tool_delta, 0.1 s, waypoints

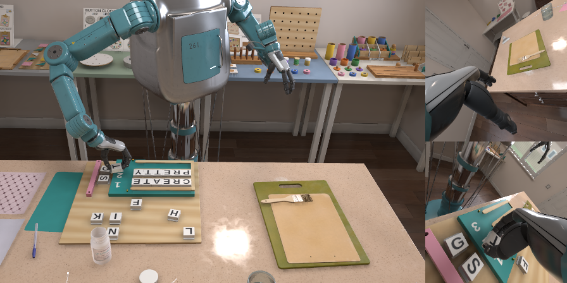R -311 890 1196, 1 100 0, 94 -1 35, 33, tips 15 23 125, 21 70 125, 4 71 126. L 291 670 1473, 0 100 0, -67 0 74, 96, tips 15 12 123, 21 -106 124, 4 -106 125. Base. Camera 960, 3 54 84, 100 -5 0

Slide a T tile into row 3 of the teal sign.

R516518500500500438484t500506499i500496499m500497499 L500500500 B500500500
